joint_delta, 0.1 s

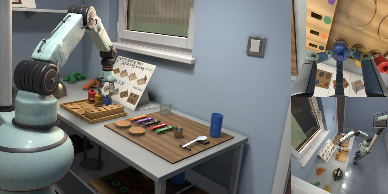R joints -31 46 79 -3 52 -47, 511 311 94, 0 -1 -100, 17 98 -1, 26, tips 0 -19 146, 18 11 146, -19 11 146. Torso joints 319. Base. Camera -398 -1020 560, 64 71 -28, 75 -66 5

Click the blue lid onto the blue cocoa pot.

R500501500500500500509t500496500i505502501m496502501 B500500500
